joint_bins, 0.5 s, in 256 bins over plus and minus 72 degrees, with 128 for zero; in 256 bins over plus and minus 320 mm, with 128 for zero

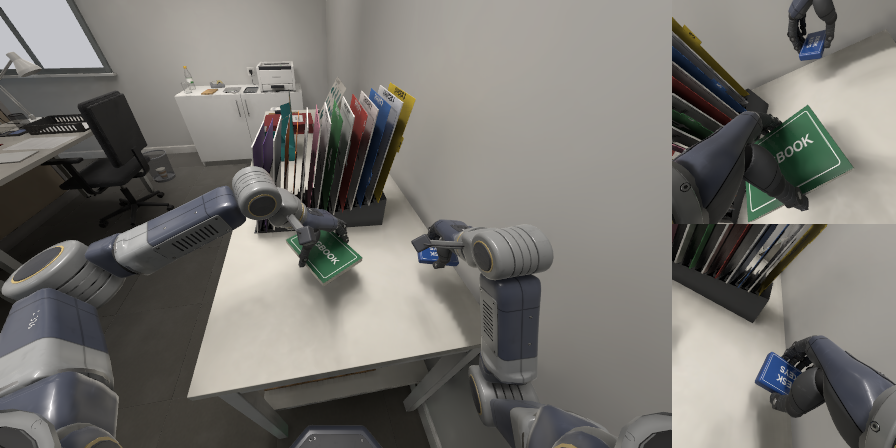R joints 30 36 -28 125 11 -108 16, 476 -234 922, 20 -2 -98, 97 -11 21, 51, tips 14 19 124, 21 85 126, 4 84 125, -13 85 122, -28 84 110. L joints 35 84 -75 100 79 -68 12, 486 30 919, 1 -1 -100, -62 79 -1, 96, tips 15 16 122, 21 -111 122, 4 -110 123, -12 -110 119, -28 -102 103. Torso joints 459. Base. Head 0 41. Camera 118 0 1329, 75 0 -66, 0 -100 0

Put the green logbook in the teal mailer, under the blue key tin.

128 128 128 128 128 129 128 96 128 128 128 128 128 128 128 128 128 128 128 128 128 128 128 164 126 130 160 121 120 152 255 128 128 128 128 128 128 128 128 128 128 128 128 128 128 128 128 128 128 128 128 128
